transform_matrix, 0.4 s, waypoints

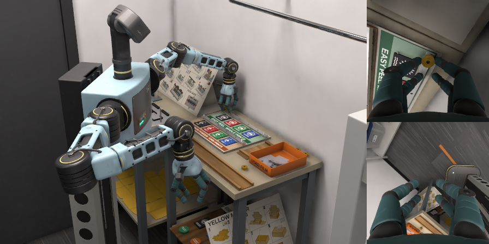R 364 -297 191, 17 0 -98, -98 0 -17, 30, tips 19 -23 131, 19 23 131, -19 23 131, -19 -23 131. L 314 698 30, 0 0 -100, 38 93 0, 22, tips 18 19 132, 19 -19 131, -19 -17 131, -19 16 131. Base. Camera 636 -1456 1018, -22 87 -44, 97 24 -2
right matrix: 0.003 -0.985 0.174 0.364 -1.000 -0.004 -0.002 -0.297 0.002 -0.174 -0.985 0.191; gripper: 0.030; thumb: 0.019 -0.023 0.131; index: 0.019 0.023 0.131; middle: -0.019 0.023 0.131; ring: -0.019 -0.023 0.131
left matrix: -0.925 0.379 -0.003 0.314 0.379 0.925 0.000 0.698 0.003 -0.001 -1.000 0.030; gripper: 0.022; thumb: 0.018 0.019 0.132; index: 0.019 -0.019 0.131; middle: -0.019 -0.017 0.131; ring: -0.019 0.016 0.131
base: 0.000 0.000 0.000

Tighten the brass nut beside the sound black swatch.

right matrix: 0.003 -0.985 0.174 0.364 -1.000 -0.003 0.001 -0.298 0.000 -0.174 -0.985 0.191; gripper: 0.031; index: 0.019 0.024 0.131
left matrix: -0.609 0.793 0.000 0.308 0.793 0.609 0.000 0.690 0.000 0.000 -1.000 0.030; gripper: 0.003; thumb: 0.018 0.001 0.124; index: 0.019 0.006 0.120; middle: -0.019 0.005 0.120; ring: -0.019 -0.007 0.120
base: 0.000 0.000 -0.001
